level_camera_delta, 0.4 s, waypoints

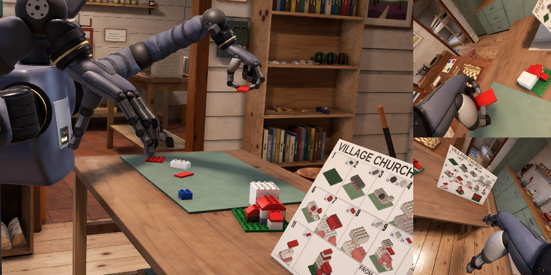R -135 186 852, 0 100 0, 100 0 -2, 96, tips 15 -12 123, 21 106 124, 4 106 125, -13 107 122, -28 104 102. L 121 178 1645, 0 100 -1, -98 0 18, 16, tips 16 -24 107, 18 -66 108, 6 -45 62, -10 -43 56, -22 -42 51. Base. Camera 1295, 1 19 98, 100 -5 0

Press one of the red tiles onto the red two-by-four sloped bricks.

R501501499500500500500 L538500356501481501485t499497498i501508497m500501501r500500500l500500500 B500500500
